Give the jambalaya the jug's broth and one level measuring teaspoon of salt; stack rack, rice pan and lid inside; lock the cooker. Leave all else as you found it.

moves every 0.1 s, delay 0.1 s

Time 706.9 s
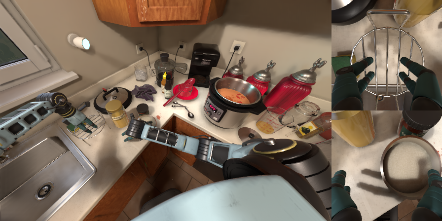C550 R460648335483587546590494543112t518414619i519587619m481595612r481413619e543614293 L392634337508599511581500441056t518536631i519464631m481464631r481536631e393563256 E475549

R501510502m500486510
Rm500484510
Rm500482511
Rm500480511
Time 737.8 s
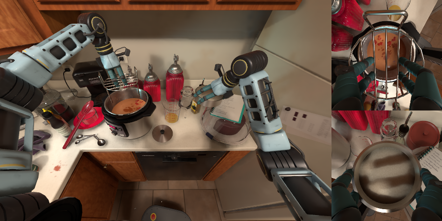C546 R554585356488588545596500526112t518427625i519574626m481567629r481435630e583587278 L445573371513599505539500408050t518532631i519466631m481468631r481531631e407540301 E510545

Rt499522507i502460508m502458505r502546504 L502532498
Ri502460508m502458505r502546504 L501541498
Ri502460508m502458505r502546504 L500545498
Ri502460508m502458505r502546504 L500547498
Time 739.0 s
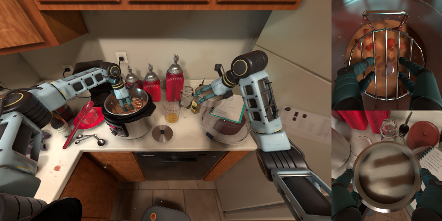C546 R554585356488588545596500526112t519427625i519574626m481567629r481435630e583587278 L446614371513599503524500403050t518532631i519466631m481469631r481531631e403556301 E510545

Ri502460508m502458505r502546504 L500509498501519500500
Ri502460508m502458505r502546504 L500507498500519500500m500503499
Ri502460508m502458505r502546504 L500506498500517500500
Ri502461508m502458505r502546504 L500503499500513500500
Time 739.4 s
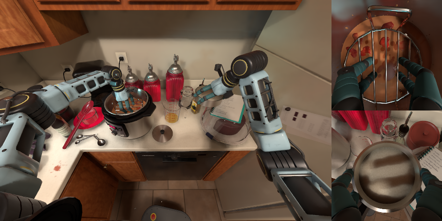C546 R554585356488588545596500526112t519427625i519574626m481567629r481435630e583587278 L445617371514599500501500400047t518531631i519467631m481470631r481529631e405557302 E510545

Ri502461508m502458505r502546504 L501501499500508500500
Ri502461509m502458506r502546504 L501500498500504500500t500495499i500507499m500506499r500494499
Ri502461509m502458506r502546504
Ri502461509m502458506r502546504
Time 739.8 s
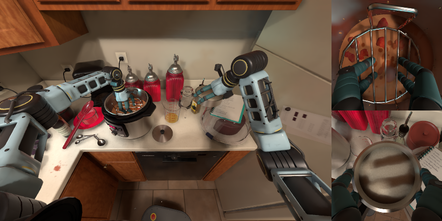C546 R554585356488588545596500526112t519427625i519574626m481567629r481435630e583587278 L445618371514599499493500400044t518530631i519469631m481472630r481528631e405558302 E510545

Ri502460508m502458505r502546504
Ri502461508m502458505r502546504
Ri502461508m502458505r502546504 Lm500504500
Ri502461508m502458505r502546504 L500498499t500499500i500503500m500500501r500499500
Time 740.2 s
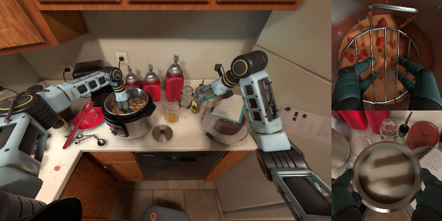C546 R554585356488588545596500526112t519427625i519574626m481567629r481435630e583587278 L445618371514599499493500400044t518529631i519469631m481472630r481528631e405558302 E510545

Ri502461508m502458505r502546504 L500496498t500504500i500498500m500495501r500505500
Ri502461508m502458505r502546504 L500494498t500506500i500495500m500492500r500508500
Ri502461508m502458505r502547504 L501492498t500506500i500495500m500492500r500508500
Ri502461508m502458505r502547504 L501491498i500496500m500493500
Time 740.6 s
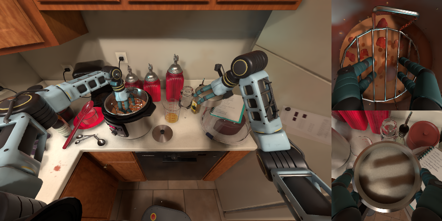C546 R554585356488588545596500526112t519427625i519574626m481567629r481435630e583587278 L445617371514599499493500400053t518535631i519465631m481466631r481534631e405557302 E510545

Rt498521507i502461509m502458506r502547504 L501491498m500497500
Ri502461509m502458506r502547504 L500491498m500500501r500501500e502494502
Ri502461508m502458505r502547504 L500492498m500501500
Ri502461508m502458505r502547504 L500492498
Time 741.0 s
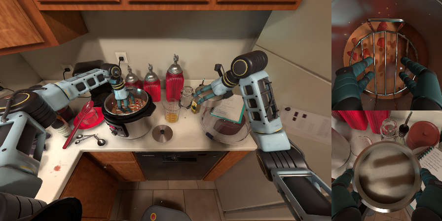C546 R554585356488588545596500526112t519427626i519574626m481567629r481435630e583587278 L445614371514599499493500400056t518536631i519464631m481463631r481536631e405556302 E510545

Ri502461508m502458505r502547504 L500492499
Ri502461508m502458505r502547504 L500494499
Ri502461508m502458505r502547503 L501495498
Ri502461508m502458505r502547503 L501497498
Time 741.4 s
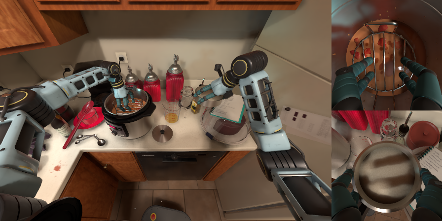C546 R554585356488588545596500526112t519427626i519574626m481567629r481435630e583587278 L445612371514599499493500400056t518536631i519464631m481464631r481536631e405555302 E510545

Ri502461508m502459505r502547504
Ri502461508m502458505r502547504
Ri502461508m502458505r502547504
Ri502461508m502458505r502547503
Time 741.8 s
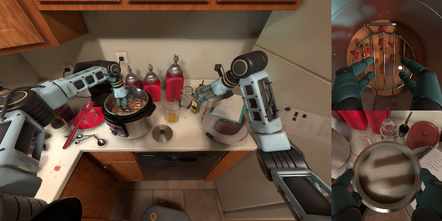C546 R554585356488588545596500526112t519427626i519574626m481567629r481435630e583587278 L445612371514599499493500400056t518536631i519464631m481464631r481536631e405555302 E510545

Ri502461508m502458505r502547503
R502498498500499500500i502461508m502458505r502547503 L501496497500500498500
R503498498500497500500i502461508m502458505r502547503 L501491495500499496500
R505498499501495500500i502461508m502458505r502547503 L501483492500497492500
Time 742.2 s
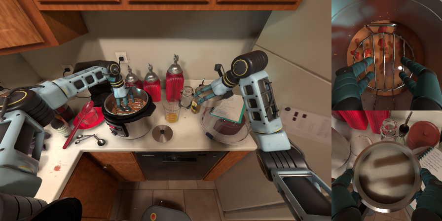C546 R554585356487589545596500527112t519427626i519574626m481567629r481435630e584587278 L446611371516599499494500400056t518536631i519464631m481464631r481536631e404555301 E510545

R507498499501492500500i502461508m502458505r502547503 L501476489500496489500
R509498499501489500500i502461508m502458505r502547503 L502468486500494485500
R511498500500488500500i502461508m502458505r502547503 L503462483500493481500
R512498500500487500500i502461508m502458505r502547503 L503459482500493479500
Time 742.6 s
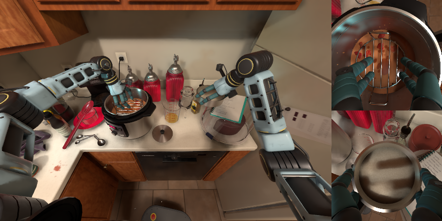C546 R557585356482588543592500539112t519427626i519574626m481567629r481435630e586586278 L446601367532595501501501400056t518536631i519464631m481464631r481536631e397554296 E510545

R512498501500487500500i502461508m502458505r502547503 L503460482500493480500
R511499500501489500500i502461508m502458505r502547503 L503465484500494482500
R509499500501491500500i502461508m502458505r502547503 L503471487500495485500
R506499499501494500500i502461508m502458505r502547503 L502480491500497489500
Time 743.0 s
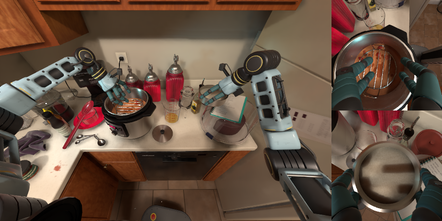C546 R560585357476588540586500552112t519427626i519574626m481567629r481435630e588585277 L448588362552585505509500400056t518536631i519464631m481464631r481536631e390553289 E510545

R504498499500496500500i502461508m502458505r502547503 L502487494500498493500
Ri502461508m502458505r502547503 L501493496
Ri502461508m502458505r502547503
Ri502461508m502458505r502547503
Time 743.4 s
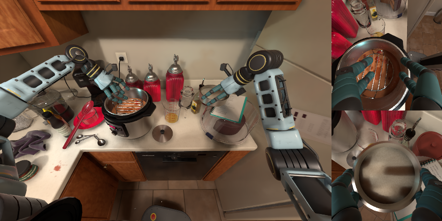C546 R561584357475588539584500555112t519427626i519574626m481567629r481435630e588584277 L448585361557582506510500401056t518536631i519464631m481464631r481536631e389553287 E510545

Ri502461508m502458505r502547503
Ri502461508m502458505r502547503
Ri502461508m502458505r502547503
Ri502461508m502458505r502547503
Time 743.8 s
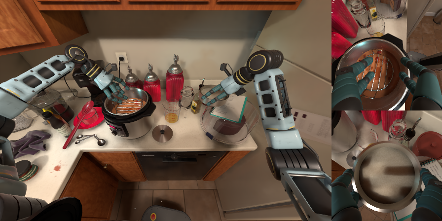C546 R561584357475588539584500555112t519427626i519574626m481567629r481435630e588584277 L448585361557582506510500401056t518536631i519464631m481464631r481536631e389553287 E510545

Ri502461508m502458505r502548503 B500504507
Ri502461508m502458505r502548503 B499513522
Ri502461508m502458505r502548503 B498523539
Ri502461508m502458505r502548503 B497531552
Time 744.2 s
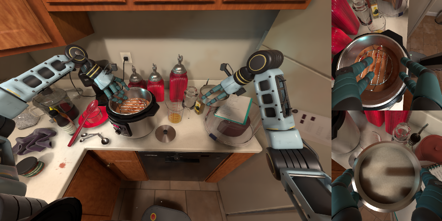C546 R560585357474588539584500555112t519427626i519574626m481567629r481435630e585584278 L447584361556583506510500401056t518536631i519464631m481464631r481536631e385553287 E510545

Ri502461508m502458505r502548503 B496534558
Ri502462508m502458505r502548503 B496533555
Ri502462508m502458505r502548503 B497526545
Ri502462508m502458505r502548503 L507497496501500500500 B499516528
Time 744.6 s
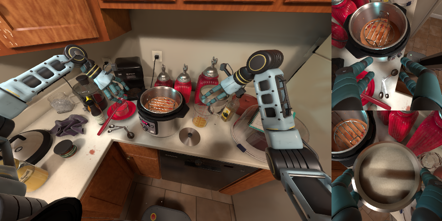C546 R562584357476589539584499555112t519427626i519574626m481567629r481435630e591584277 L449585361557582505510499401056t518536631i519464631m481464631r481536631e392553286 E510545

Ri502462508m502458505r502548503 B500507513
Ri502462508m502458505r502548503 B501509514
Ri502462508m502458505r502548503 B503518530
Ri502462508m502458505r502548503 B504527546
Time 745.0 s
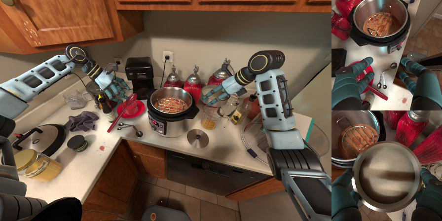C546 R560585357474588539584501554112t519427626i519574626m481567629r481435630e584584278 L447584361556583506510501401056t518536631i519464631m481464631r481536631e384553288 E510545

Ri502462508m502458505r502548503 B504533555
Ri502462508m502458505r502548503 B505534556
Ri502462508m502458505r502548503 B504529549
Ri502462508m502458505r502548503 B503520534
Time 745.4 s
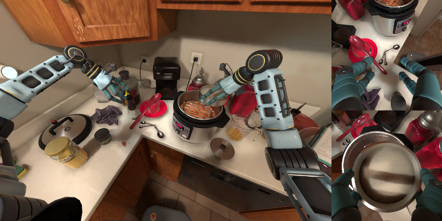C546 R562584357476589539584499555112t519427626i519574626m481567629r481435630e592584276 L449585360558581506510500401056t518536631i519464631m481464631r481536631e392553285 E510545

Ri502462508m502458505r502548503 B501509515
Ri502462508m502458505r502548503
Ri502462508m502458505r502548503
Ri502462508m502458505r502548503
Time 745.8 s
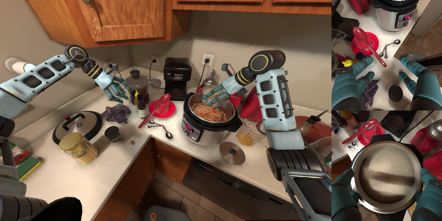C546 R562585357474588539584500554112t519427626i519574626m481567629r481435630e588584278 L449584361557582506510500401056t518536631i519464631m481464631r481536631e388553288 E510545

Ri502462508m502458505r502548503
Ri502462508m502458505r502548503
Ri502462508m502458505r502548503
Ri502462508m502458505r502548503
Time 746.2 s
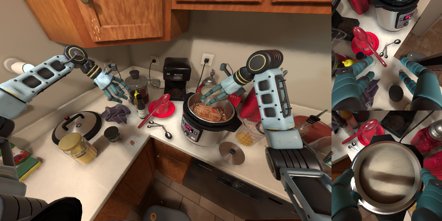C546 R561584357475589539584499555112t519427626i519574626m481567629r481435630e589584277 L448585361557582506510500401056t518536631i519464631m481464631r481536631e389553287 E510545

Ri502462508m502458505r502548503
Ri502462508m502458505r502548503
Ri502462508m502458505r502548503
Ri502462508m502458505r502548503
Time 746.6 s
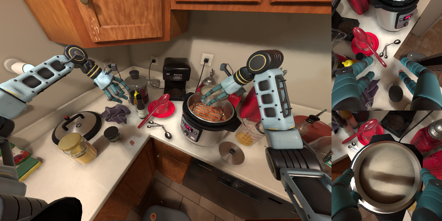C546 R561585357475588539584500554112t519427626i519574626m481567629r481435630e588584277 L448585361557582506510500401056t518536631i519464631m481464631r481536631e388553287 E510545

Ri502462508m502458505r502548503
R500500498i502462508m502458505r502548503
R500505497i502462508m502458505r502548503
R500507497i502462508m502458505r502549503
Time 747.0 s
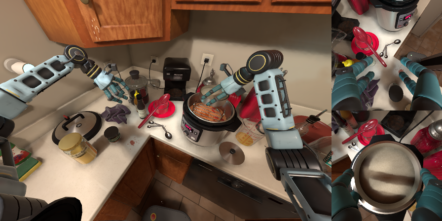C546 R561585357475588539584500555112t519427626i519574626m481567629r481435630e588585277 L448585361557582506510500401056t518536631i519464631m481464631r481536631e388553287 E510545

Ri502462508m502458505r502549503
Ri502462508m502458505r502549503
Rt498520506i502462508m502458505r502549503
Ri502462508m502458505r502549503
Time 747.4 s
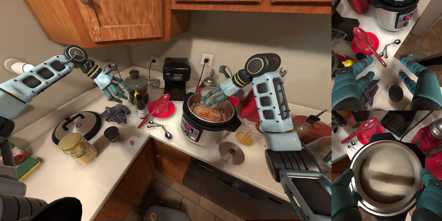C546 R561587357475588539584500554112t519427626i519574626m481567629r481435630e588586277 L448585361557582506510500401056t518536631i519464631m481464631r481536631e388553287 E510545

Ri502462508m502458505r502549503
R501501498500499500500i502462508m502458505r502549503
R501506498500498500500i502462508m502458505r502549503
R502515497i502462508m502458505r502549503
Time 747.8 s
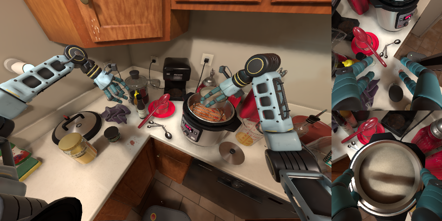C546 R561588357475589539583500555112t519427625i519574626m481567629r481435630e588586276 L448585361557582506510500401056t518536631i519464631m481464631r481536631e388553287 E510545

R502526497i502462508m502458505r502549503
R501534498i502462508m502458505r502549503
R501536498i502462508m502458505r502549503
R501534498i502462508m502458505r502549503
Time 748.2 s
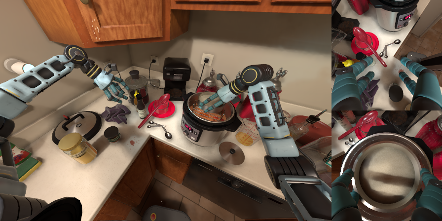C546 R561599357474589539583500556112t519427625i519574626m481567629r481435630e589592272 L448585361557582506510500401056t518536631i519464631m481464631r481536631e388553287 E510545

R501530498i502462508m502458505r502549503
R501525498i502462508m502458505r502549503
R501517498i502462508m502458505r502549503
R501510498i502462508m502458505r502549503
